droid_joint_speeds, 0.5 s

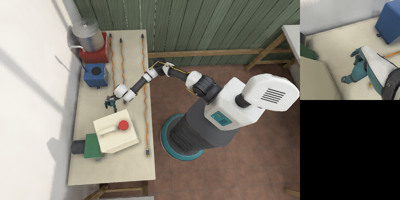R joints -12 66 89 49 -45 100, 438 -595 906, 48 41 -78, 25 -91 -33, 55, tips 15 -1 124, 15 95 125, 6 43 74, -10 40 66, -21 39 59. Torso joints 396. Base. Camera 484 -151 2021, -26 -24 -93, -70 71 2

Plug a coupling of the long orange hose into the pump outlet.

[0.36, -0.09, -0.53, 1.46, 0.04, -1.97, 0.43, 0.000, 0.000, 0.000, 0.000, 0.000, 0.000, 0.000, 0.000, 0.000, 0.000, 0.000, 0.000, 0.000, 0.000, 0.000, 0.000, 0.000, 0.000, 0.000]
